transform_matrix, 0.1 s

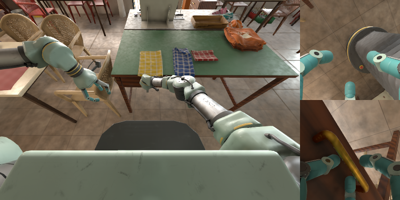R 668 22 703, 54 -1 -84, -41 87 -27, 35, tips 0 -26 147, 22 12 146, -22 13 146. L 402 254 960, 0 -26 -96, -1 -96 26, 60, tips 0 38 147, 33 -19 147, -33 -19 147. Base. Head 0 58. Camera 95 3 1389, 53 0 -85, 0 -100 0
right matrix: -0.730 -0.415 0.543 0.668 -0.497 0.868 -0.005 0.022 -0.469 -0.274 -0.840 0.703; gripper: 0.035; thumb: 0.000 -0.026 0.147; index: 0.022 0.012 0.146; middle: -0.022 0.013 0.146
left matrix: 1.000 -0.006 0.001 0.402 -0.006 -0.965 -0.262 0.254 0.003 0.262 -0.965 0.960; gripper: 0.060; thumb: 0.000 0.038 0.147; index: 0.033 -0.019 0.147; middle: -0.033 -0.019 0.147
base: 0.000 0.000 0.000
head: -0.001 1.012

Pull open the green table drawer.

right matrix: -0.729 -0.414 0.545 0.675 -0.497 0.868 -0.005 0.022 -0.471 -0.275 -0.838 0.691; thumb: 0.000 -0.025 0.147; index: 0.022 0.013 0.147; middle: -0.022 0.013 0.147
left matrix: 1.000 -0.006 0.001 0.402 -0.006 -0.965 -0.263 0.254 0.003 0.263 -0.965 0.960
head: -0.003 1.010
